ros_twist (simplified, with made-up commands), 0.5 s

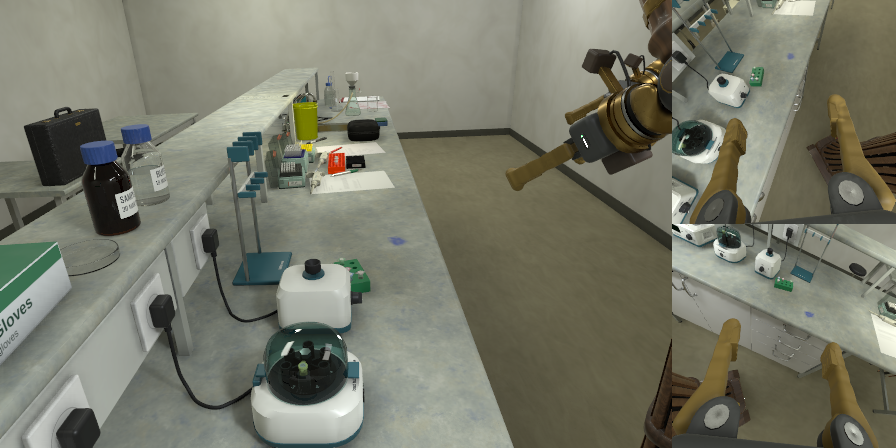R 375 -50 313, 46 74 -49, 85 -52 2, 100. L 252 422 349, 75 -31 -59, -28 -95 14, 100. Camera 2 1026 533, 69 -61 -40, -68 -74 -5

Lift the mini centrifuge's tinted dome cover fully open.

right_twist: {linear: {x: 0.000, y: -0.001, z: -0.091}, angular: {x: 0.00, y: 0.00, z: 0.00}}
right_gripper: {position: 0.100}
left_twist: {linear: {x: 0.000, y: 0.000, z: -0.090}, angular: {x: 0.00, y: 0.00, z: 0.00}}
left_gripper: {position: 0.100}
